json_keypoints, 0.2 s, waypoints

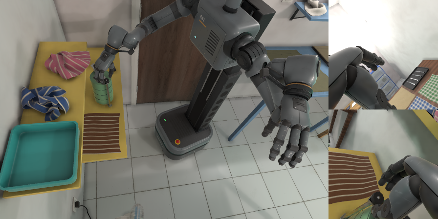R 619 -87 244, 5 1 -100, 89 46 5, 39, tips 17 19 123, 26 75 125, 6 75 125, -13 40 67. L 357 579 579, 36 35 -86, -61 -61 -50, 96, tips 17 13 122, 29 -106 123, 6 -107 125, -18 -107 121. Base. Camera 768 619 1026, -36 -45 -82, -88 45 14
{"right": {"points": [613.1, -89.1, 364.2, 592.6, -101.1, 242.9, 645.2, -73.7, 245.8], "thumb": [16.6, 18.9, 123.5], "index": [26.1, 74.7, 124.7], "middle": [5.6, 75.0, 124.6], "ring": [-13.1, 40.1, 66.8]}, "left": {"points": [314.2, 536.6, 683.0, 321.7, 543.3, 550.1, 392.7, 614.2, 608.3], "thumb": [16.9, 12.7, 121.9], "index": [29.1, -106.0, 123.5], "middle": [5.6, -107.0, 124.6], "ring": [-18.0, -107.0, 121.0]}, "base": [0.0, 0.0, 0.000]}

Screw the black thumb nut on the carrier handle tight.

{"right": {"points": [613.5, -89.8, 363.5, 595.0, -104.9, 242.2, 642.7, -69.8, 245.0], "thumb": [16.6, 19.1, 123.5], "index": [26.1, 75.3, 124.4], "middle": [5.6, 75.1, 125.3], "ring": [-13.2, 40.1, 67.1]}, "left": {"points": [314.2, 536.5, 683.0, 321.7, 543.2, 550.1, 392.7, 614.1, 608.4]}}
